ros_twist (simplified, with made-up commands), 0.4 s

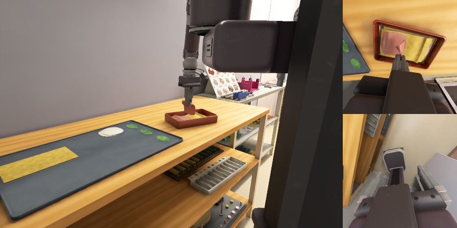R 322 -139 1098, 0 0 -100, 0 -100 0, 94. L 539 232 972, -1 1 -100, 53 -85 -1, 3. Base. Camera -437 267 1195, 96 5 -29, 5 -100 2

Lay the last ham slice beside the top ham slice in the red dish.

right_twist: {linear: {x: 0.000, y: -0.001, z: 0.000}, angular: {x: 0.00, y: 0.00, z: 0.00}}
right_gripper: {position: 0.094}
left_twist: {linear: {x: 0.113, y: -0.168, z: -0.010}, angular: {x: 0.00, y: 0.00, z: -0.07}}
left_gripper: {position: 0.002}
cmd_vel: {linear: {x: 0.000, y: 0.000}, angular: {z: 0.000}}
